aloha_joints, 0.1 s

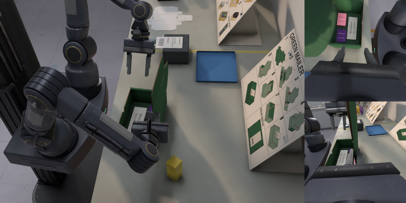R joints -10 29 -27 98 57 88 -130, 445 -105 145, -8 94 -34, 100 9 0, 8. L joints -2 0 6 118 17 60 -90, 333 102 133, 0 -58 -82, -100 -1 1, 58. Torso joints 394. Base. Camera 656 -811 1039, -19 64 -74, 97 22 -6
[-0.040, 0.002, 0.098, 2.068, 0.303, 1.055, -1.565, 0.52, -0.169, 0.498, -0.468, 1.702, 0.999, 1.536, -2.272, 0.07, 0.394, 0.000, 0.000, 0.000]

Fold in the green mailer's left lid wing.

[0.120, 0.054, -0.049, 1.996, 0.530, 1.227, -1.957, 0.52, -0.169, 0.499, -0.468, 1.701, 0.999, 1.536, -2.272, 0.05, 0.394, 0.000, 0.000, 0.000]
